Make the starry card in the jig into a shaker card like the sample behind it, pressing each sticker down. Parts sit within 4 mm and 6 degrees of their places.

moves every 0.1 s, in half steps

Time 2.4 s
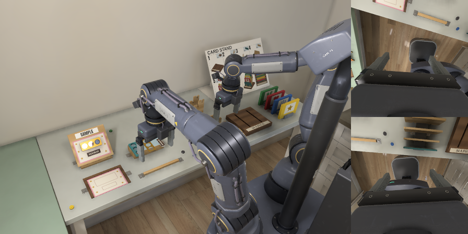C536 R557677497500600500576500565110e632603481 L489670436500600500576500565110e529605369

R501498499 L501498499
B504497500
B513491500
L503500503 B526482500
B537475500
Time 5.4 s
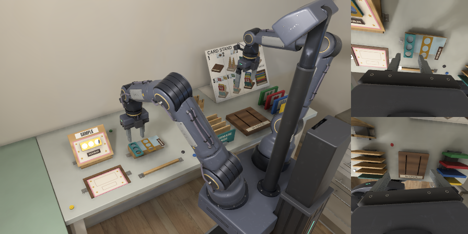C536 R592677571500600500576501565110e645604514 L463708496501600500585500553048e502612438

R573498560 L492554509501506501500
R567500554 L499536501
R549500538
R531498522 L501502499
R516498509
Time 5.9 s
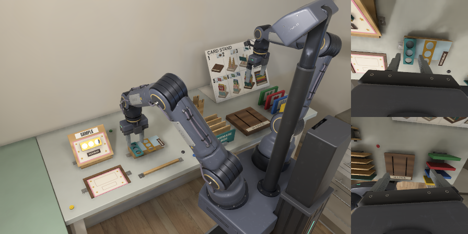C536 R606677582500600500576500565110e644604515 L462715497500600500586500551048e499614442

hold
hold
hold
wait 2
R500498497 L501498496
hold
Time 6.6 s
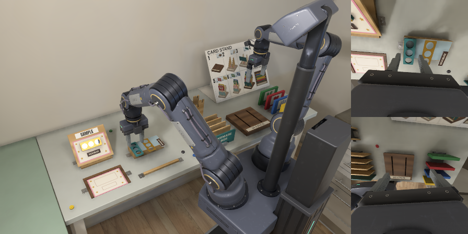C536 R606677582500600500576500565110e644604515 L462715497500600500586500551048e499614442

hold
L501498499
hold
L501500499
L500510500
L500524500497500500500
L500530500
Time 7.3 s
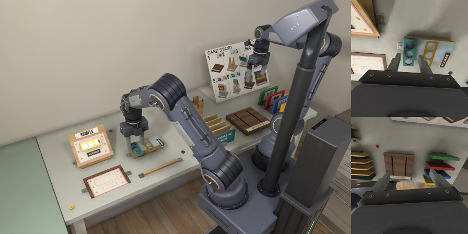C536 R606677582500600500576500565110e644604515 L462719497500600499586500551048e498615443

L500528500
L501520496
L501512496
L501506499
hold
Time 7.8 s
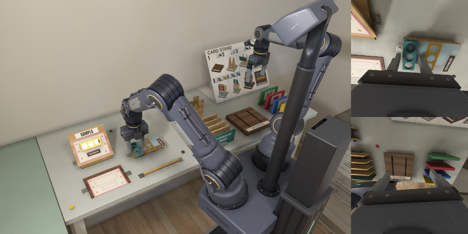C536 R606677582500600500576500565110e644604515 L462723497500600499586500551048e496617445

hold
L501498499501500501484
hold
hold
hold
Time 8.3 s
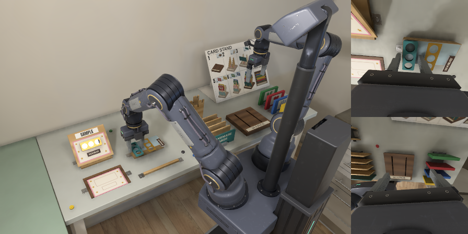C536 R606677582500600500576500565110e644604515 L462723497500600500586501551040e496617445

hold
hold
L501496499
L500490497500500500495
L498484496500502500500
L492480488500514500500
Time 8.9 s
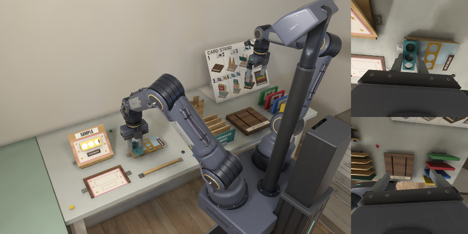C536 R606677582500600500576500565110e644604515 L462721497500600500586501551035e497616444

L486480477500526500500
L480484469500532500500
L478488467500536500500
L478494467499536499500
L477496466500536500500
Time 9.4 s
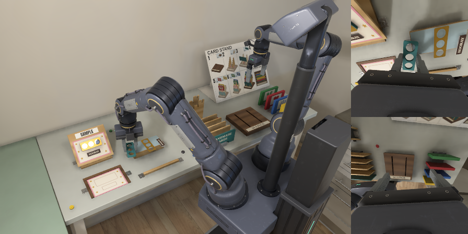C536 R606677582500600500576500565110e644604515 L457718489500600499597500523035e496616438

L476496467500536500500
R503498497 L475498465500536500500
L477498466500536500500
L478498467500536500500
L478498467500534500500
